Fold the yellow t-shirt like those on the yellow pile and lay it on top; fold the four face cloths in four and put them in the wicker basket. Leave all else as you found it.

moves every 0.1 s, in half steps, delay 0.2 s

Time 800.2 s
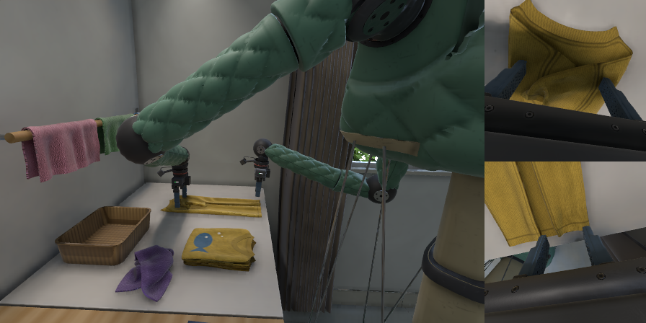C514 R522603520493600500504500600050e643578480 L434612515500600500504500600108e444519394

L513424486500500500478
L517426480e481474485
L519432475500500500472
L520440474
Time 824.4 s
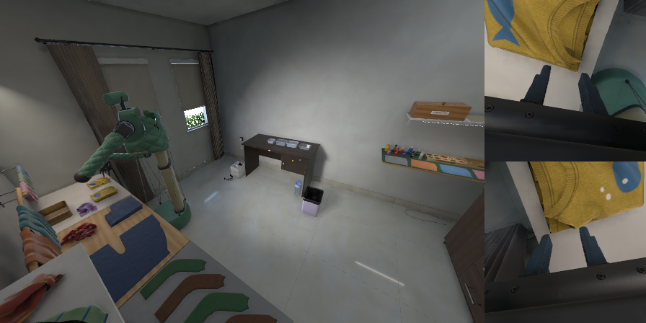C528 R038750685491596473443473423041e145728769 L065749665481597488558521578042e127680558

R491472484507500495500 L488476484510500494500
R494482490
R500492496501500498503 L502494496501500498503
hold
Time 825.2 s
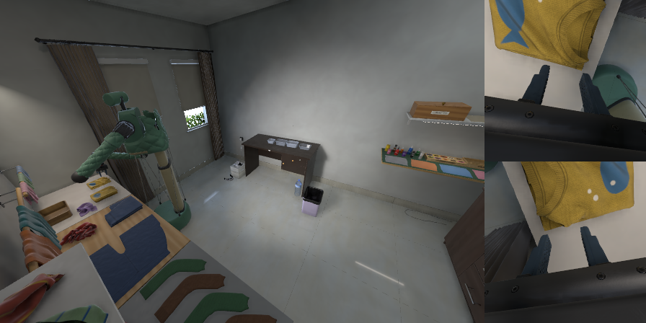C528 R036745682495597478442479421044e137728765 L063745662485599494559514579045e127677554

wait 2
R493496487e483500477 L493498487
R484498475503500499500e469500465 L484500475503500499500
R478498465504500497500 L478500465
R475500462505500496500 L476500460503500499500
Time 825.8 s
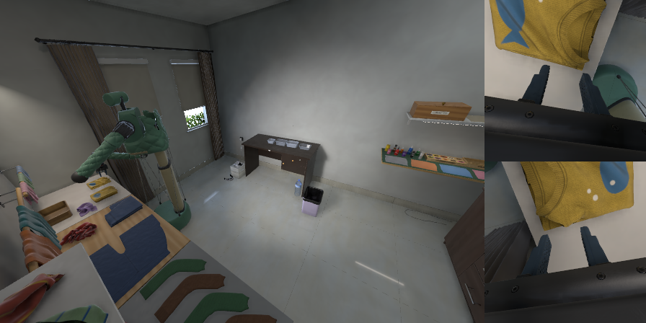C528 R035745682495597478442479421044e137728764 L062745662485599494559514579045e127677553

R474500461 L476500460504500497500
R473502458504500497500 L473502458505500498500
R472504460505500496500e453492449 L471504457
R471506457505500496500e452492446 L473506458503500499500
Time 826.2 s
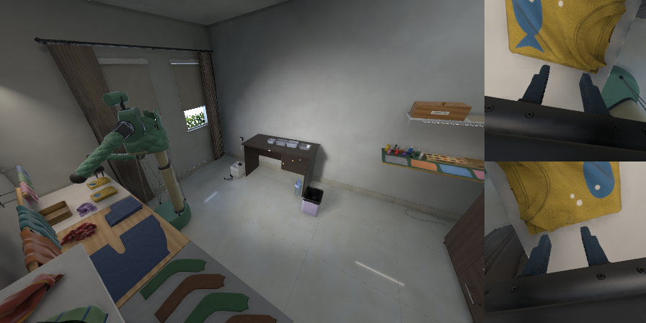C528 R029746673497598481441483421044e127727755 L056746653487599497559511580045e130675548

R471508457505500496500e455490448 L473510458504500497500
R472512460505500496500 L473514458505500498500
R475512462505500496500 L474514461505500498500
R477514462505500496500 L476516464505500498500
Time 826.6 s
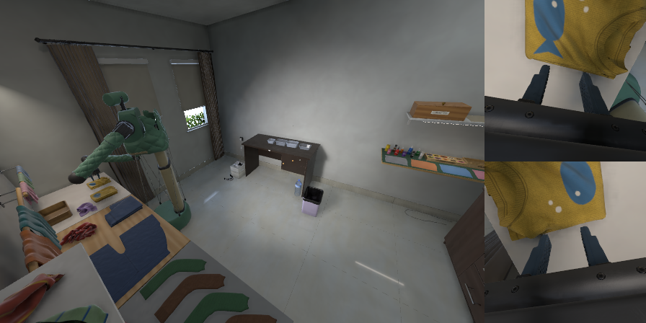C528 R022748664501599484441488420044e119725745 L050748644488599499559508580045e132674545

R478516465506500497500 L477516467505500498500
R481520469506500497500 L481520469504500497500e498498499
R483528468506500497500 L481528469504500497500
R485536473507500495500 L480534473504500497500
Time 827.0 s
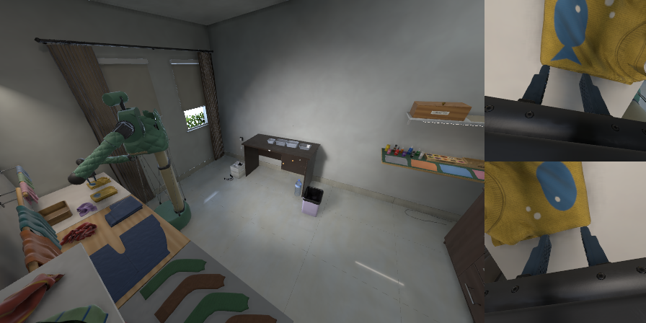C528 R017752658504599488441492420044e114723740 L045752638489599503560504580045e133674543

R488540480507500495500 L487542482504500497500
R493540487 L492542489
R498538495503500499500e492496477 L500540496
R502534501e497498480 L503534499
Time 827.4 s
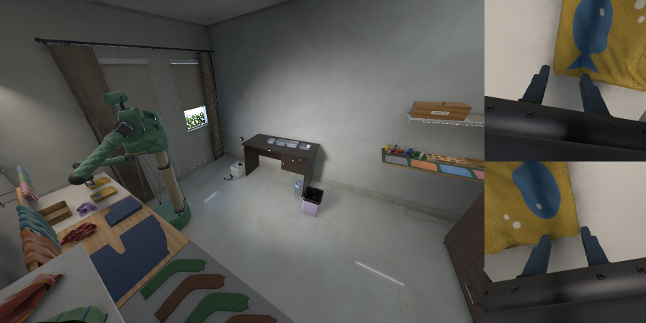C528 R014759652508599493440499420044e109721733 L040759632492599505560501580045e134675543

R504532502 L504532502
R503526499 L502526501
R503516499 L502516501
hold
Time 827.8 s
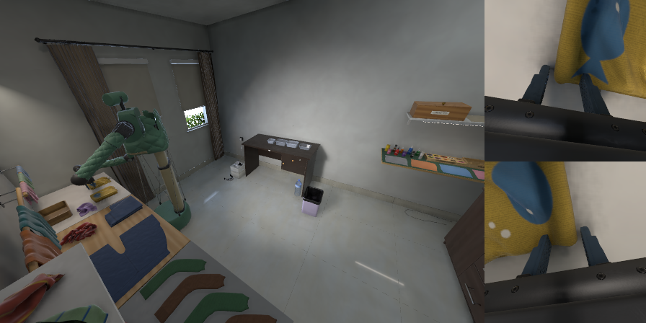C528 R013768652508599494440500420044e110722732 L040768632492599506560500580045e135679546

hold
hold
hold
hold
hold
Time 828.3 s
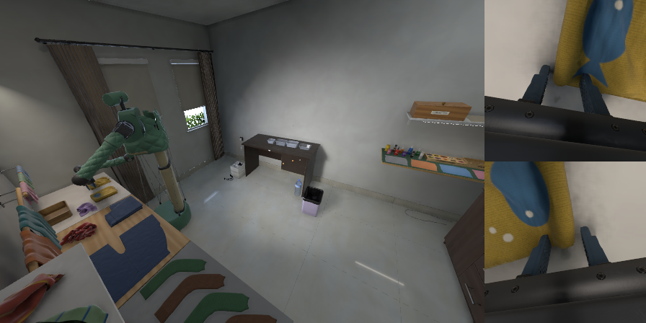C528 R013769652508599495440501420044e110722731 L040769632492599506560500580045e135679547

hold
R503500499497500501496 L504502502500500500495
R504500502497500501491 L505502503500500500491
R505500503 L505500503
R507500504500500500495 L505500503499500502496
R505500503 L507502504
